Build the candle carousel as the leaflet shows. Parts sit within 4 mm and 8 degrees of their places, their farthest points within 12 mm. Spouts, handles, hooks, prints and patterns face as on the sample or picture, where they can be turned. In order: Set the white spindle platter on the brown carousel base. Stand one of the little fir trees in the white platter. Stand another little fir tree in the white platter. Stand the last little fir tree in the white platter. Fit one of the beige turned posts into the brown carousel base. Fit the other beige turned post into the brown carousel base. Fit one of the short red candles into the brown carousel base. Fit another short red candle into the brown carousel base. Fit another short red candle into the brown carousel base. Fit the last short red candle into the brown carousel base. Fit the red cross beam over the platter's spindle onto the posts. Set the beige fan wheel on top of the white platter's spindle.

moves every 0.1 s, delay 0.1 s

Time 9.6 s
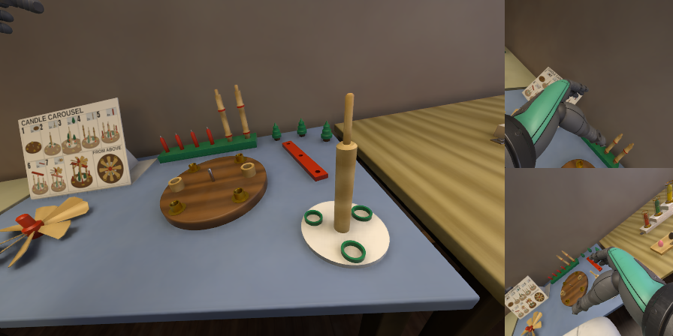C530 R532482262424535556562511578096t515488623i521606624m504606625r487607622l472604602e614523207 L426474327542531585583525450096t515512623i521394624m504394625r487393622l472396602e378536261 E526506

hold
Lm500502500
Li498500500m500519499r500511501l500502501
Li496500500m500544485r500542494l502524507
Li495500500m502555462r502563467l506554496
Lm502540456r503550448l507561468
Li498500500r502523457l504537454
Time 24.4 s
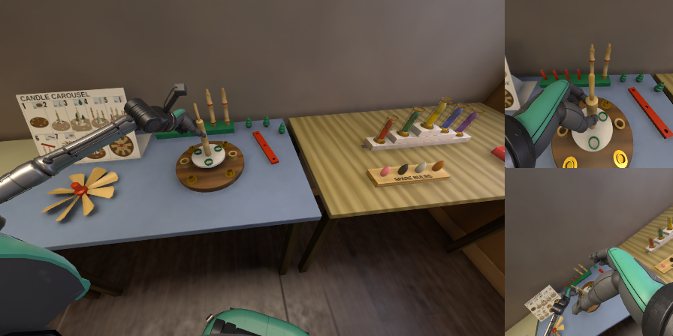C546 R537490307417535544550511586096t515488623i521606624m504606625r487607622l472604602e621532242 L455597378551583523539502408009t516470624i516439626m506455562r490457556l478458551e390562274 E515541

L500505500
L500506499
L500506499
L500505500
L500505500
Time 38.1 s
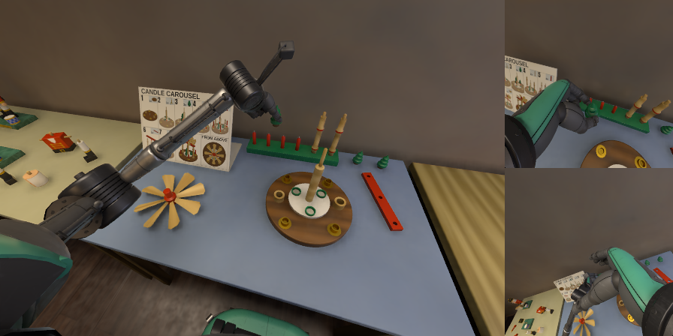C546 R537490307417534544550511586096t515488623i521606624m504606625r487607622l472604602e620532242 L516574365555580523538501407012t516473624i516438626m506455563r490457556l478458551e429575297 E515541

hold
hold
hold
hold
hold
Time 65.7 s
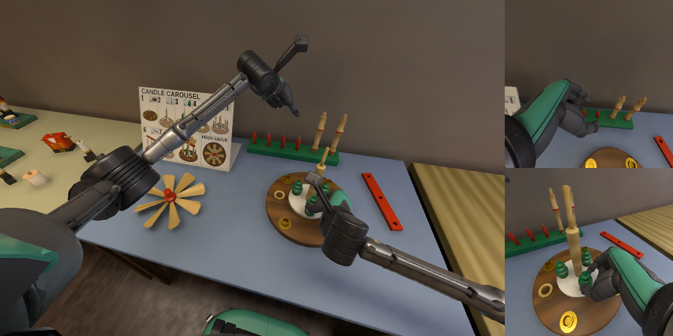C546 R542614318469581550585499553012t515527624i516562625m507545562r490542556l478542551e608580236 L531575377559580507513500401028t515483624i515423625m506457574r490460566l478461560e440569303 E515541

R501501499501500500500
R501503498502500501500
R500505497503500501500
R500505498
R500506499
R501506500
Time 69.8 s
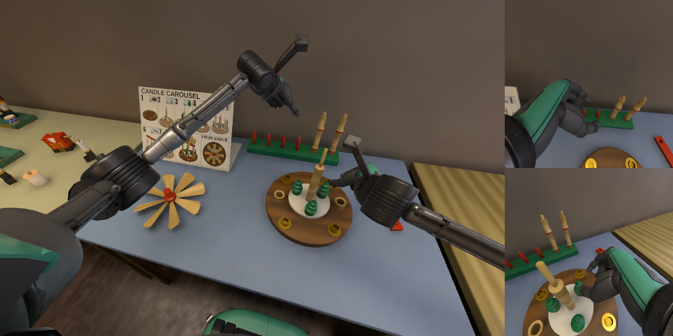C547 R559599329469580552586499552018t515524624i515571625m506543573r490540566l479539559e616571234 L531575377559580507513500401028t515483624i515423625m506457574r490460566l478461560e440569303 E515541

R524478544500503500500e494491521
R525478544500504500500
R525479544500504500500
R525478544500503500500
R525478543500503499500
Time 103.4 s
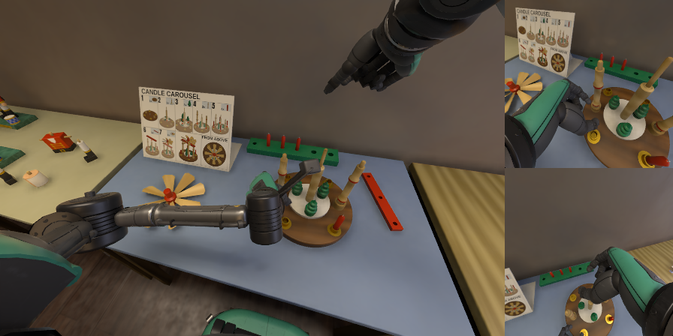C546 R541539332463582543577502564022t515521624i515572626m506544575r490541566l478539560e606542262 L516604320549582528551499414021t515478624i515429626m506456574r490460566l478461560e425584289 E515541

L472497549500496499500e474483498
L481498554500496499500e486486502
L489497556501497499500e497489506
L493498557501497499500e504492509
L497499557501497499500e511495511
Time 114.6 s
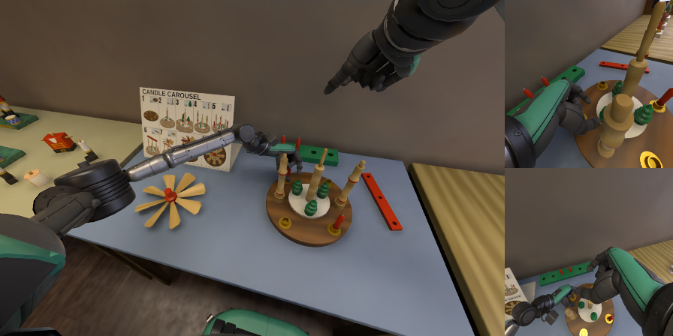C546 R541539333463582543577501564022t515521624i515572626m506544575r490541566l478539560e606542263 L532617346535586464423505437019t515477624i515429625m506457574r490460566l478461559e429572300 E515541

L499487498495498501500
L499478500496494500500t500501500
L497471506497489499500m500500499r500500499e490486503
L494472514497485498500m500500498e489485503
L490481526497482498500r501500498
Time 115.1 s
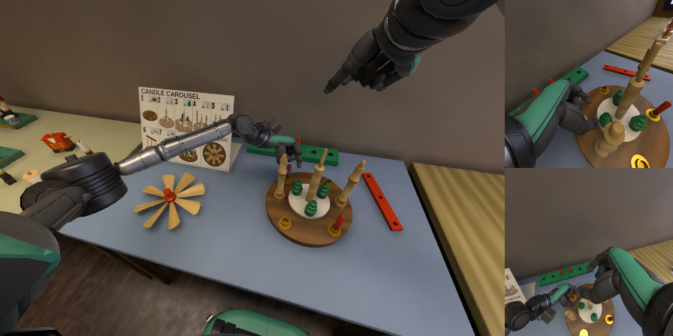C546 R541539332463582543577501564022t515521624i515572626m506544575r490541566l478539560e606542262 L531607347538585463430501429021t515478624i515429625m506455577r489461568l478461559e425569300 E515541

L487493535498480499500m500501498r501499499
L486498540498480499500i500499500r500499499
L486499541498480499500
L487499540499479499500
L487499540499479499500
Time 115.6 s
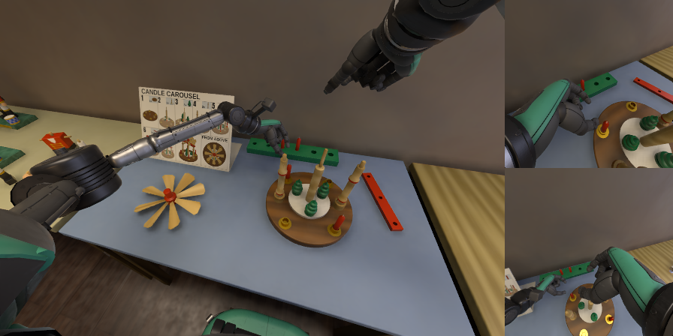C546 R541539332463582543577501564022t515521624i515572626m506544575r490541566l478539560e606542262 L524604365551582475458498409021t515478624i515428625m506456574r490460566l478461559e424565300 E515541

L487500539499480498500
L486500540499480498500
L487501540499479498500
L489502539500479498500
L497509531500481499500e518500505
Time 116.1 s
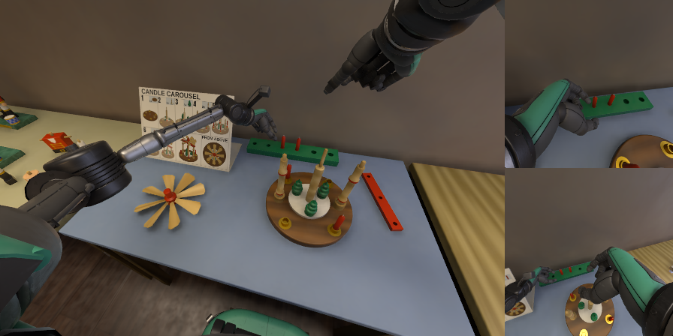C546 R541539332463582543577501564022t515521624i515572626m506544575r490541566l478539560e606542262 L518604386560580493492497400021t515478624i515428625m506456574r490460566l478461559e428564302 E515541

L506516522500483499500e522503504
L512519511500487499500e521506502
L511517504500491499500
L507511501
L504505500
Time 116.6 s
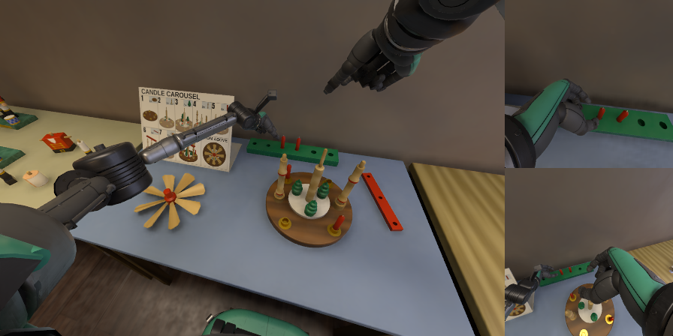C546 R541539332463582543577501564022t515521624i515572626m506544575r490541566l478539560e606542262 L521611395562578506515496401021t515478624i515428625m506456574r490460566l478461559e437566304 E515541

hold
hold
hold
L506506502502499501500t500497500i500502500
L512513504503499502500t500495500i500504500
L516517503503499503500t500495500
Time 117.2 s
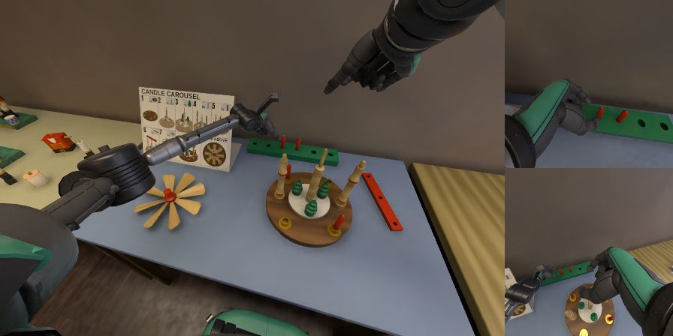C546 R541539332463582543577501564022t515521624i515572626m506544575r490541566l478539560e606542262 L522612395561579508516497401020t515477624i515428625m506456574r490460566l478461559e440567304 E515541

L514516503t500496500i500504500
L511513502t500496500i500504500
L507510502t500496500i500504500
Lt500496500i500504500
Lt500496500i500504500
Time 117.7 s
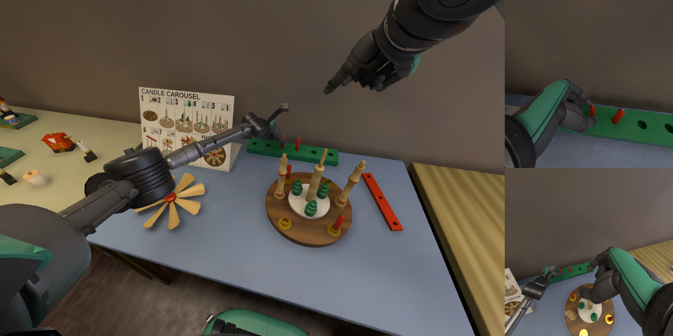C546 R541539332463582543577501564022t515521624i515572626m506544575r490541566l478539560e606542262 L528620397559580510517500401010t515470624i515434625m506456574r490460566l478461559e449569303 E515541

Lt500496500i500504500
L500500499t500496500i500504500
Lt499496500i500504500
Lt500498499i500502499
Lt500493497i501507497m500500498r500500498l501500499
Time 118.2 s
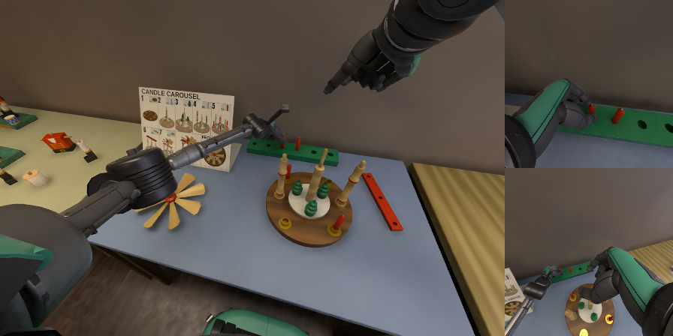C546 R541539332463582543577501564022t515521624i515572626m506544575r490541566l478539560e606542262 L529620397559580510517500401003t515466625i515439626m506456574r490460566l478461559e449569303 E515541

L500495500t501487496i502512496m500500497r500500497l501500497
L500486500t501486495i502513496m500500497
L500475500m500500497r500500497l501500497
L500467499500501500500m500500497r500500497
L501463490m500500497r500500497l500500498e483489504
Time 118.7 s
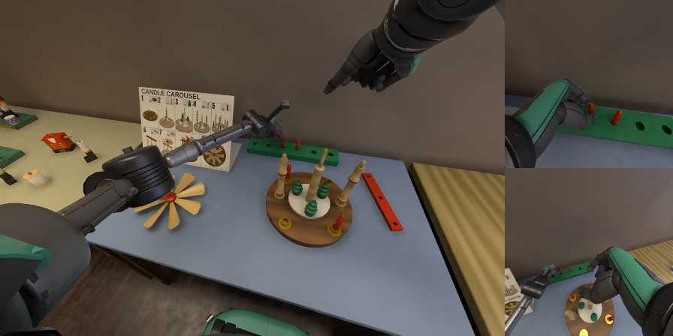C546 R541539332463582543577502564022t515521624i515572626m506544575r490541566l478539560e606542262 L529616397559580510517500401001t515464624i516440625m506456571r490460563l479460556e448568304 E515541

L503464476500502500500m500500497r500500497l500500498e474491502
L505466464500502500500
L505468460500503500500m500500497r500499497l500499498
L504473464
L503481473500502500500t502488496m500500497r500499498l500499498
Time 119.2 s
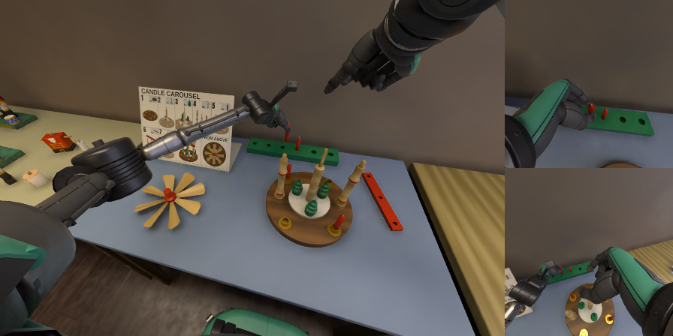C546 R541539332463582543577502564022t515521624i515572626m506544575r490541566l478539560e606542262 L530598385559580509514501401001t515464624i516440625m507456567r490460559l479460553e436564304 E515541

L503489483
Lm500499498r500499499l500499499
hold
L500500500
Lm500500499r499499499
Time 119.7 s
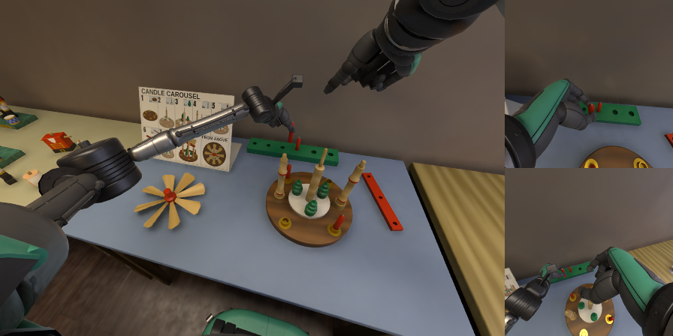C546 R541539332463582543577502564022t515521624i515572626m506544575r490541566l478539560e606542262 L531593377559580509513501401002t515464624i516440625m507455563r490459557l478458551e433564304 E515541

hold
hold
B499500505
B496499518
B491498536
B487498553
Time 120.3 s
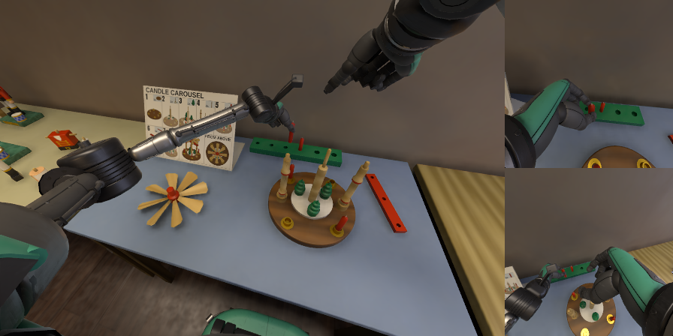C547 R541539332462582543577502564022t515521624i515572626m506544575r490541566l478539560e606542261 L531593377559580508513501401002t515464624i516440625m507455562r490458556l478458551e434564305 E515541

B485497563
B485497565
B486497559
B489498547
B494499529
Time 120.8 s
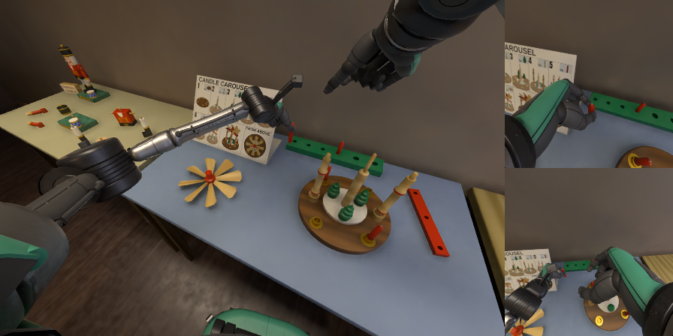C546 R541539332463582543577501564022t515521624i515572626m506544575r490541566l478539560e607542261 L531592377560580509513501401002t515464624i516440625m507455562r490458556l478458551e435564306 E515541

hold
hold
hold
hold
hold
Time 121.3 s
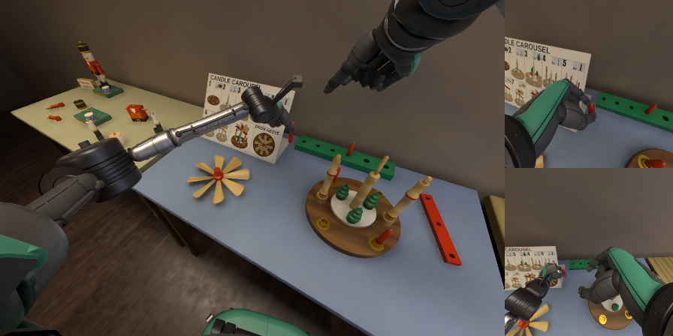C547 R541539332463582543577502564022t515521624i515572626m506544575r490541566l478539560e606542262 L531593377559580508513501401002t515464624i516440625m507455562r490458556l478458551e433564303 E515541

L497500490500501500500
L494501480500503500500
L490503465500506500500
L488503455500508500500
L490503447499509500500e468502487
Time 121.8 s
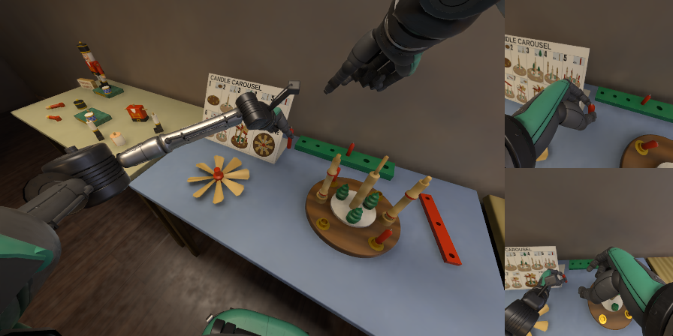C547 R541539332463582543577502564022t515521624i515572626m506544575r490541566l478539560e606542262 L529593367560580506507501400002t515464624i516440625m507455562r490458556l478458551e427565302 E515541

L494503444499509500500e473500488
L502504443499509500500e481502490
L509504444499509500500e489504492
L516505445499509501500
L520504448499508501500
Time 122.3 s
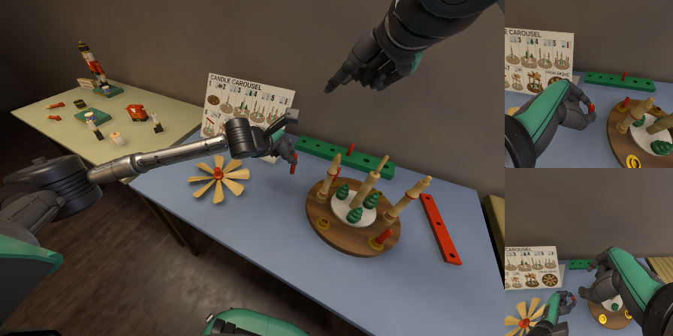C547 R541539332463582543577502564022t515521624i515572626m506544575r490541566l478539560e606542262 L529595339560580496493501400002t515464624i516440625m507455562r490458556l478458551e415567296 E515541

L527504450
L532504454500502500500
L536506458500501500500e534517505
L535510464e535515503
L526518475e525514499
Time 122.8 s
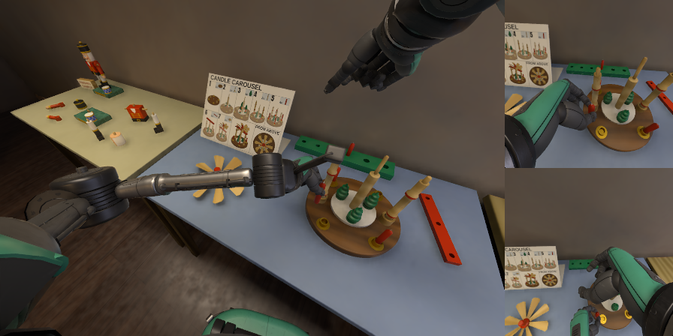C547 R541539332463582543577501564022t515521624i515572626m506544575r490541566l478539560e606542262 L544598316559580492487500401002t515464624i516440625m507455562r490458556l478458551e426574297 E515541

L514526486e512514494
L504526495e502511493
L501520499e499507495
L500511500
L500505500
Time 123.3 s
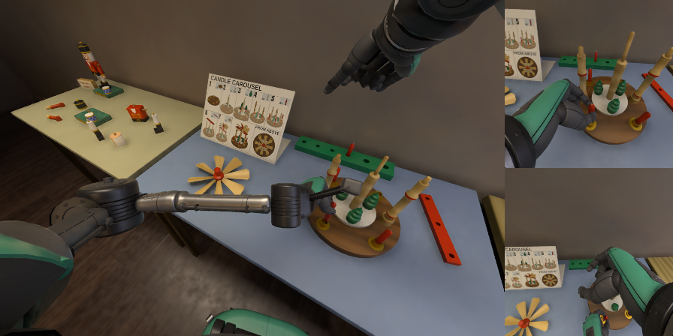C546 R541539332463582543577501564022t515521624i515572626m506544575r490541566l478539560e606542262 L549609311559580492487500401002t515464624i516440625m507455562r490458556l478458551e433580295 E515541

hold
L500500500
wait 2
L499503500502500499500
L499506499503500499500
L499509499503500499500
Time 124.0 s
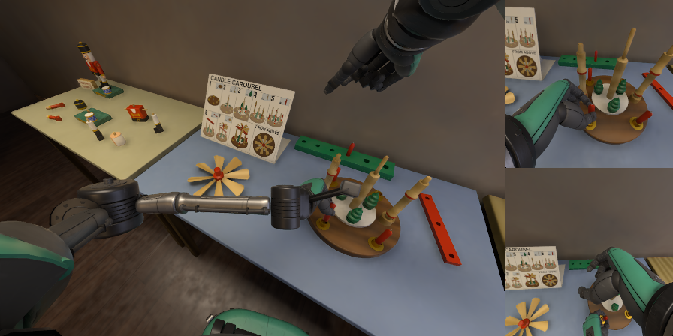C546 R541539332463582543577501564022t515521624i515572626m506544575r490541566l478539560e606542262 L549610311559580493487501401002t515464624i516440625m507455562r490458556l478458551e432581294 E515541

L500508500
L500507500
L500506500
hold
L499503500
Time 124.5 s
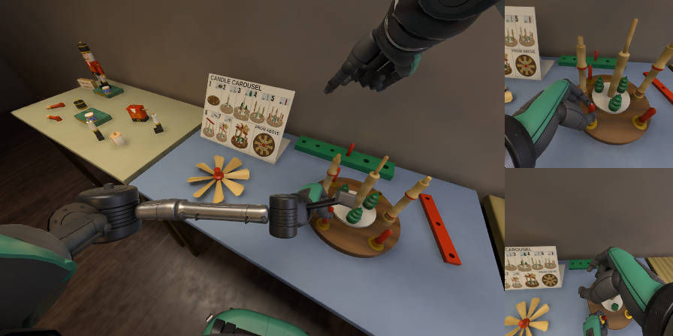C546 R541539332463582543577501564022t515521624i515572626m506544575r490541566l478539560e606542262 L549614311560580495487504401002t516464624i516440625m507455562r490458556l478458551e431582293 E515541

hold
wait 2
Lt500494498i501507498
L500502500t499500500i500501500
Lt500501500i500499500
Lt500501500i500498500
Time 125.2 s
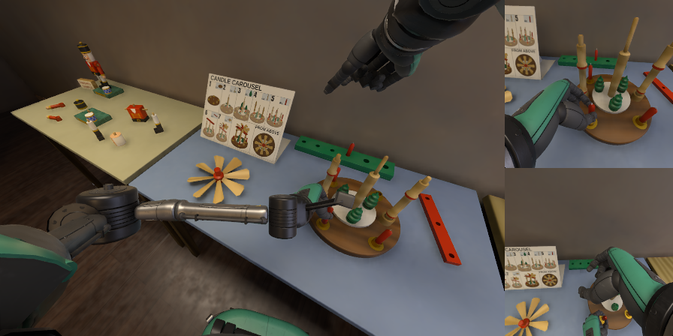C546 R541539332463582543577501564022t515521624i515572626m506544575r490541566l478539560e606542262 L549614311560580495487504401003t516465624i516440625m507455562r490458556l478458551e431583293 E515541

L501497499t500502500i500498500
L503493499500500501500t500502500i500497500
L507490498499500502500t500510500i500492500m500501504r500500503l501502502
L511491497499500504500r500501504l501503503
L515493494499500505500t499507500m500502508r501503505l500502505
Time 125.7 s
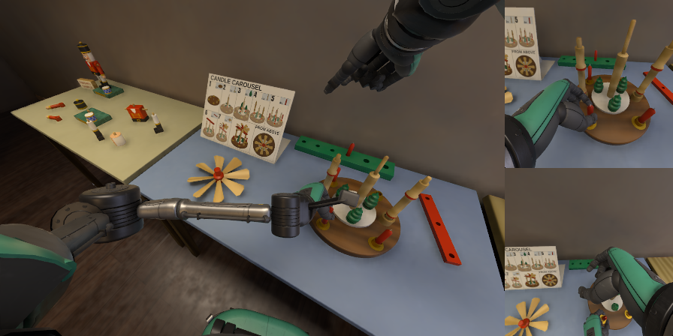C546 R541539332463582543577501564022t515521624i515572626m506544575r490541566l478539560e606542262 L550612310559581495487503401010t516469624i516434625m507455563r490458557l478459551e433582293 E515541

L516495492499500505500t499503500m500501507r500501505l500501504e523497507
L514498491499500504500m500500506r500500504
L510500492499500503500r500499503l501500502
L506504494m500499502r500500502l501500502
L502509497500500501500r500500502
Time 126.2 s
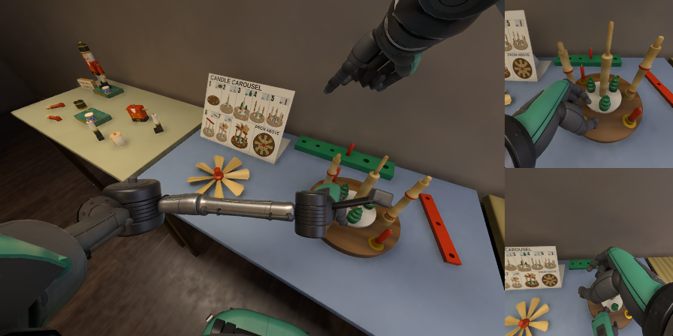C546 R541539332463582543577502564022t515521624i515572626m506544575r490541566l478539560e606542262 L557611307553585493486500401019t515477624i516429625m507457573r490460564l478461557e443581296 E515541

L500512499l500500502
L499513500
L499514499m499500501
L499515499r500500501
L500514500
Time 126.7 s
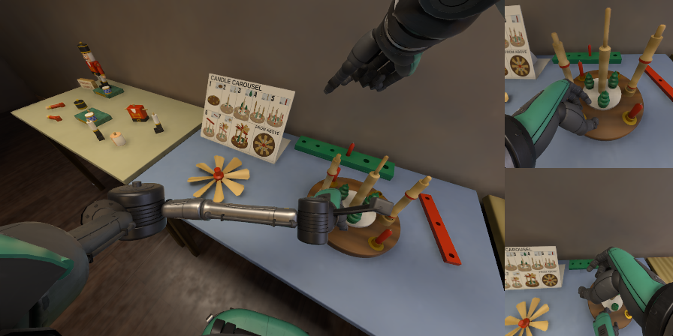C546 R541539332463582543577501564022t515521624i515572626m506544575r490541566l478539560e606542262 L557615306552585494486501401019t515477624i516429625m506456574r490460565l478461560e444583294 E515541

L500515500m500500501
L500517500i499500500
L500519499
Lm500499502r500500502
hold
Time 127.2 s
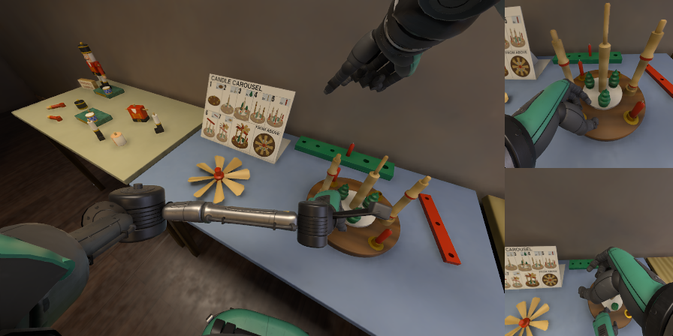C546 R541539333463582543577501564022t515521624i515572626m506544575r490541566l478539560e606542263 L557617307552586496486503401019t515477624i515429625m506457573r490460564l478461560e445584295 E515541

Lm501499503r500501503
hold
Lm501499504r499501504
L501511499e496501499
L501500499e497497502
R505504505t500501500i500499500 L501490500
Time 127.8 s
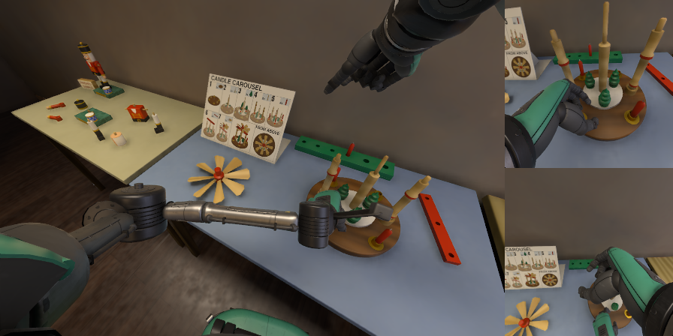C546 R541539333463582543577501564022t515521624i515572626m506544575r490541566l478539560e606542263 L557617307551586496486503401019t515477624i515429625m506457574r490460566l478461560e445584295 E515541

R510510508 L501482500
R519520513499501499500 L499477495498500497500m500500499
R527529518499502499500 L496479485498500497500m500500498r501500499
R534536523499503498500 L493483475498500497500
R537538526499503498500 L491487466498500498500e496504497
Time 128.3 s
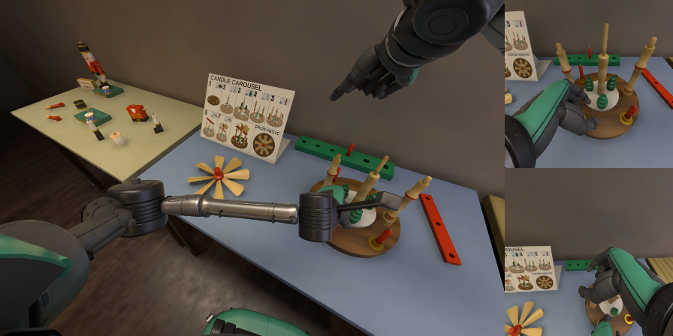C546 R547546337464583543577501563021t516522624i515572626m506544574r490541566l478539560e609545259 L556609304553585492487500401019t515477624i515429625m507456576r490461568l478461560e444582295 E515541

R537539527498503498500 L490490465498500498500r500499499e498504497
R536539526 L492493472r500499499e499504497
R536539526499502499500 L495496483499500499500e500503498
R537539526499503498500
R537539526499503498500
